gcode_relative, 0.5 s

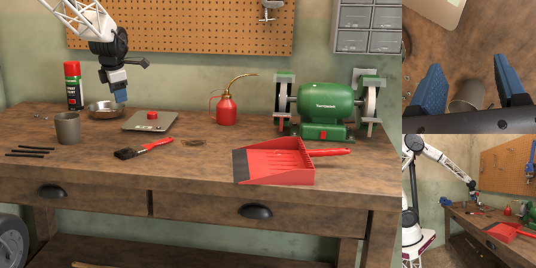R 542 471 166, 21 23 -95, -15 -95 -26, 56. Camera -22 -847 551, 52 78 -35, 83 -56 0

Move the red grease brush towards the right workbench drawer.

G91 G1 X64.5 Y-79.1 Z-76.8 A-11.6 B-3.8 C15.0 S56.0
